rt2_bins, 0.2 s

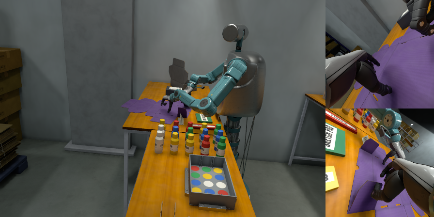R 381 -16 45, 6 10 -99, 51 85 12, 14, tips 18 27 106, 17 69 107, 6 44 74. L 511 99 32, 27 -19 -94, -76 56 -33, 50, tips 14 -2 124, 15 -91 125, 6 -43 74. Base. Camera 132 1799 658, 21 -91 -34, -97 -25 6

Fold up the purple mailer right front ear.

0 128 138 114 128 128 128 213 128 127 128 128 128 128 128 128 128 128 128 128 128 128 128 112 128 128 128 128 128 128 128 128 128 128 128 128
